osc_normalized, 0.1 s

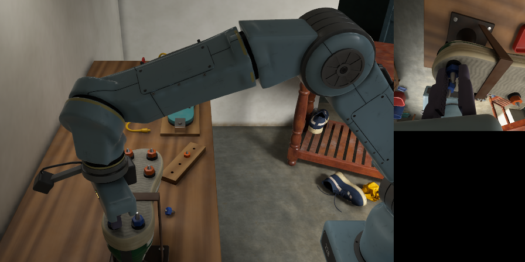R 628 99 206, 0 0 -100, 46 -89 0, 15. Camera 491 570 681, 0 -83 -55, -100 0 1

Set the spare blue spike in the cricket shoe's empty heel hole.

[-0.008, -0.001, 0.000, 0.014, -0.003, -0.294, 1.00]
